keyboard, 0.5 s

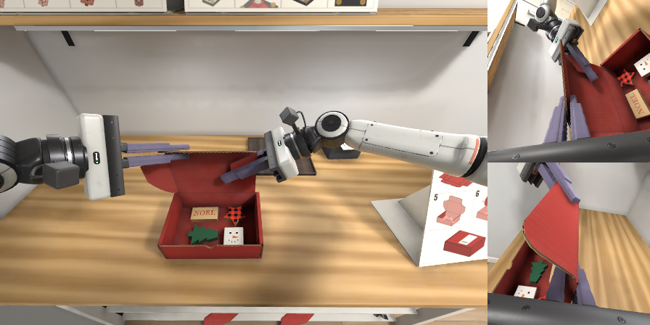R -41 346 339, -86 50 -1, -1 0 100, 10. L -131 259 322, 70 40 59, 1 82 -57, 7. Base. Head 0 42. Camera 493, 0 67 74, 100 0 0

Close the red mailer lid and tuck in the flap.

R> x10 L> a24 r30 s2 k26 z22
